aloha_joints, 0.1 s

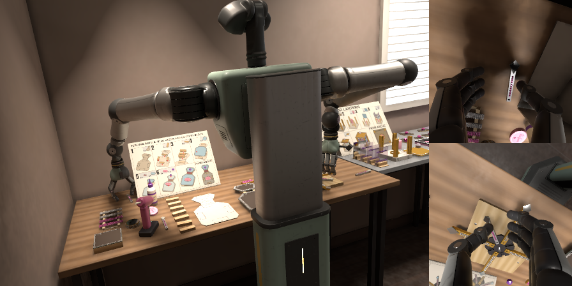R joints 70 103 -98 138 -68 -17 0, 237 -425 89, 0 0 -100, -53 85 0, 25, tips 0 -22 145, 23 20 147, 0 20 146, -23 20 147. L joints 89 39 -132 48 -55 27 -153, 611 497 31, -1 -1 -100, 17 -99 0, 57, tips 0 38 145, 23 -37 147, 0 -36 147, -23 -37 147. Torso joints 759. Base. Camera -872 442 605, 93 -27 -25, -31 -95 -10
[1.550, 0.686, -2.312, 0.837, -0.959, 0.472, -2.670, 0.45, 0.000, 0.038, 0.145, 0.023, -0.037, 0.147, 0.000, -0.036, 0.147, -0.023, -0.037, 0.147, 1.228, 1.793, -1.704, 2.409, -1.190, -0.289, -0.005, 0.19, 0.000, -0.022, 0.145, 0.023, 0.020, 0.147, 0.000, 0.020, 0.146, -0.023, 0.020, 0.147, 0.759, 0.000, 0.000, 0.000]

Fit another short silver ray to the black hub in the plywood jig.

[1.521, 0.677, -2.308, 0.820, -0.938, 0.472, -2.663, 0.39, 0.000, 0.033, 0.145, 0.023, -0.032, 0.147, 0.000, -0.031, 0.147, -0.023, -0.032, 0.147, 1.228, 1.792, -1.704, 2.409, -1.190, -0.289, -0.005, 0.19, 0.000, -0.022, 0.145, 0.023, 0.020, 0.147, 0.000, 0.020, 0.146, -0.023, 0.020, 0.147, 0.759, 0.000, 0.000, 0.000]
